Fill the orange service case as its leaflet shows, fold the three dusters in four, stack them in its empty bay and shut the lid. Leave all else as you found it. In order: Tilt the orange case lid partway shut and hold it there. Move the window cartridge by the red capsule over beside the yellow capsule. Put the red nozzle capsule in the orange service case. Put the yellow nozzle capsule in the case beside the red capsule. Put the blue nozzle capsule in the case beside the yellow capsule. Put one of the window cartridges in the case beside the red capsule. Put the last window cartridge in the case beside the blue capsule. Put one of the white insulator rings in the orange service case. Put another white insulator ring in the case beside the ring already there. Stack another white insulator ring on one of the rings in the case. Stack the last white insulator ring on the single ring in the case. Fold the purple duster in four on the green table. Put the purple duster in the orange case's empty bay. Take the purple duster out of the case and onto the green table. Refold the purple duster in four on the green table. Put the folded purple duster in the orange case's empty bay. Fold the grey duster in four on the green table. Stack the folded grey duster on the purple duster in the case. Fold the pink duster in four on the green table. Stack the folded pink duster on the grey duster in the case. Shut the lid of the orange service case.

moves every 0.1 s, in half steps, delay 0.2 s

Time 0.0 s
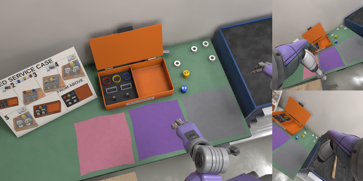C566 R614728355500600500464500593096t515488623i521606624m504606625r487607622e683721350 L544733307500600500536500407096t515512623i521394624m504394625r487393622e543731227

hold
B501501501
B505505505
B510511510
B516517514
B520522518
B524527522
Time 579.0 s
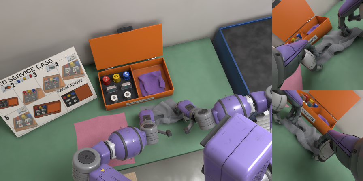C566 R553820360500600501453499588026t515526624i523567625m506566625r490540566e638754352 L513820351500600502512502401026t515475624i521433625m504434625r488436622e458740288

Rt500504500i500496500m500496500 Li500504500m500504500r500506500
Ri500496500m500496500 L499504498t500496500i500504500m500504500r500506499
Rt500504500i500496500m500496500 Lt500496500i500504500m500504500r500506499
Rt500504500i500496500m500496500 Lt500496500i500504500m500504500r500506500
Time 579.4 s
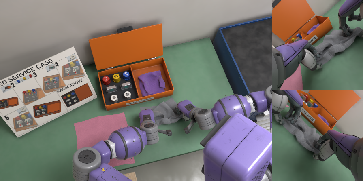C566 R553820360500600501453499588018t515529624i524563625m506561625r490540566e638754352 L513820351500600501512501401017t515471624i521438625m504439625r488444622e458740288

Rt500504500i500496500m500496500 Lt500496500i500504500m500504500
Rt500505500i500495500m500496500 Lt500495500i500504500m500504500r500505500
Rt500505500i500495500m500496500 Lt500495500i500504500m500504500r500505500
Rt500505500i500495500m500496500 Lt500495500i500505500m500504500
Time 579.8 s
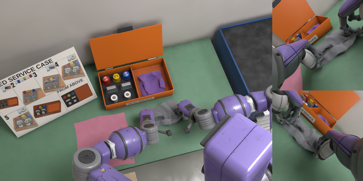C566 R553820360500600501453499588010t515533624i524558626m506557625r490540566e638754352 L513820351500600501512501401009t515467624i521442625m504444625r488450622e458740288

R500504500t500505500i500494500m500495500 Lt500494500i500505500m500504500
Rt500506500i500494500m500495500 Lt500494500i500505500m500505500
Rt500507499i500493499m500495500 Lt500493499i500506499m500505500
Rt500503499i500493498m500494499 Lt500491499i500507499m500505500
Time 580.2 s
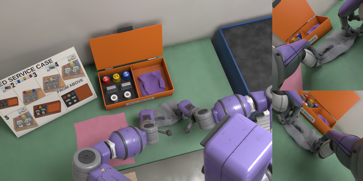C566 R553820360500600501453499588004t515535625i524554626m506553626r490540566e638754352 L513820351500600501512502401004t515465625i521445626m504447625r488453622e458740288

Rt501506498i499497499m500498499 Lt500496499i500507499m500505500
Rt501511497i498497499m499496498r500500499 Lt500490497i500505498m500502498
Rt502516496i498495498m499495497r500500497 Lt501484496i500507498m501504498
Lt501482495i499507498m501504498
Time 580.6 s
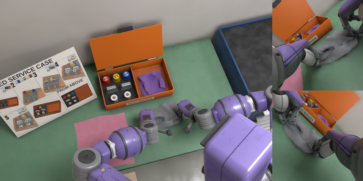C566 R553820360500600501453499588001t514535625i524550625m507552626r490540566e637754352 L513819351500600502512502401000t515465626i521450625m504450626r488453622e458740288

Rr500500497
Rr500500497
Rt502514495r500500497
Rr500500497
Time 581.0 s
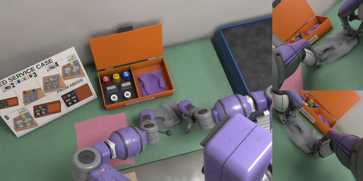C566 R553819360500600501453499588000t514537625i524550625m506553626r490540562e637754352 L513819351500600501512501401000t515464626i520450625m504449626r488453622e458740288

Rr500500497
hold
Rr500501497
hold
hold
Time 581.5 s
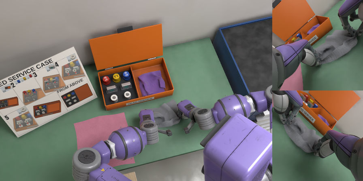C566 R553820360500600501453499588000t514536625i524550625m506552626r490541558e637754352 L513819351500600501512501401000t515464626i520450625m504449626r488453622e458740288

Rr500501499
hold
Rr500502499
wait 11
Rt502519494i497493497m499492496 Lt502479492i500509496m500507497
Rt502520493m499491496 Lt502478492i500510496
Lt502477492
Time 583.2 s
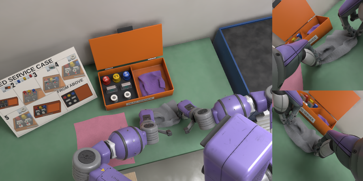C566 R553820360500600501453499588000t514537625i524550625m506552626r490543556e637754352 L513819351500600501512501401000t515464626i521451625m504449626r488453622e458740288

Ri498492497
Li498509496m501507497
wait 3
R503492500 L499494498
R504480502e505482504 L496480498
R502470503501502502500 L496470498502500499500
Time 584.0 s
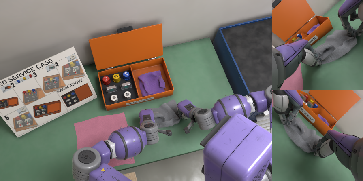C566 R553819360500600501453499588000t514537625i523550625m506552626r490543556e638754352 L513819351500600501512501401000t515464626i521451625m504450626r488453622e458740288

R500468500501504502500 L496468498503498500500
R500468497503506500500 L493470497504496502500
R500466500506508501500 L494468499506496501500
R500468500507508503500 L493468497506496501500
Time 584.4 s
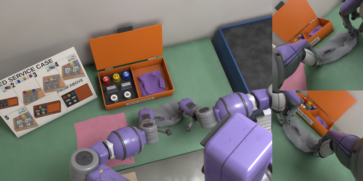C566 R553813360499600502455498589000t514537625i524550625m506552626r490543556e638750353 L512813350499600503513503401000t515464626i521452625m504450627r488453622e456737286

R500470500505508504500 L493468497506496501500
R500470500504508502500 L493468497506496501500
R500470500506508501500e490488507 L493470497506496501500e494484492
R497470500506508501500e489486508 L494470499506496501500e495482493
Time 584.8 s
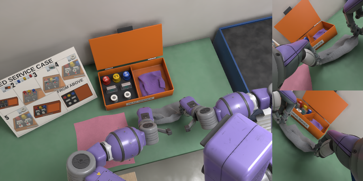C566 R554806360497600506460494592000t514537625i524550625m506552626r490543556e638749353 L511806350499600507516507402000t515464626i521452625m504450627r488453622e454734284

R497468500504506502500 L494470499506496501500
R498468501504506502500 L494470499
R500470503506506501500 L493470500504498502500
R500470503506504501500 L493470500506496501500
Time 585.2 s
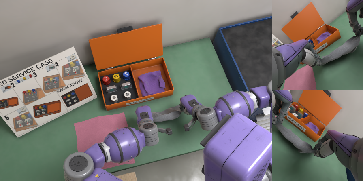C566 R553799361496599510465490593000t514537625i524550626m506552626r490543556e636746355 L509800350498599511519511402000t515464626i521452625m504450626r488453622e453731282

R497468502506504501500 L496470501506496501500
R497468502506504501500 L494468502506498501500
R497468502506504501500 L494468502506498501500
R500470503504504502500 L494470502506498501500e497482495
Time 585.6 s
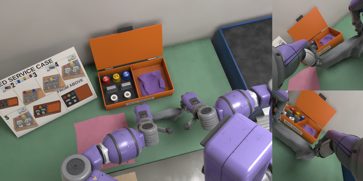C566 R553793361496599514469486594000t514537625i524550626m506552626r490543556e634745356 L508793350497599515521515403000t515464626i521452625m504450626r488453622e452729280

R500470503504504502500e495484506 L494468502504496502500
R498470504506504501500e492482506 L494468502504496502500
R497468502506504501500e491482504 L496470501506498501500
R498482501503502500500e495492503 L497484500
